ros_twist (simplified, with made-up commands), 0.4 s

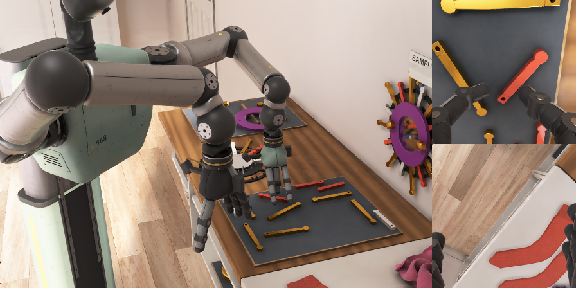R 479 -74 269, 0 0 -100, 0 100 0, 126, tips 0 -75 145, 23 74 147, 0 74 147, -23 74 147. L 333 430 65, 2 -1 -100, -67 74 -2, 29, tips 0 24 145, 23 -99 132, 0 -23 146, -23 -102 129. Base. Camera 1048 -889 939, -52 74 -43, 83 56 -4

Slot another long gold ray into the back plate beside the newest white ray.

right_twist: {linear: {x: 0.001, y: 0.000, z: 0.000}, angular: {x: 0.00, y: 0.00, z: 0.00}}
right_gripper: {position: 0.126}
right_thumb: {thumb_x: 0.000, thumb_y: 0.000, thumb_z: 0.000}
right_index: {index_x: 0.000, index_y: 0.000, index_z: 0.000}
right_middle: {middle_x: 0.000, middle_y: 0.000, middle_z: 0.000}
right_ring: {ring_x: 0.000, ring_y: 0.000, ring_z: 0.000}
left_twist: {linear: {x: 0.151, y: -0.225, z: -0.013}, angular: {x: 0.00, y: 0.01, z: 0.08}}
left_gripper: {position: 0.029}
left_thumb: {thumb_x: 0.000, thumb_y: 0.000, thumb_z: 0.000}
left_index: {index_x: 0.000, index_y: 0.000, index_z: 0.000}
left_middle: {middle_x: 0.000, middle_y: 0.000, middle_z: 0.000}
left_ring: {ring_x: 0.000, ring_y: 0.000, ring_z: 0.000}
cmd_vel: {linear: {x: 0.000, y: 0.000}, angular: {z: 0.000}}
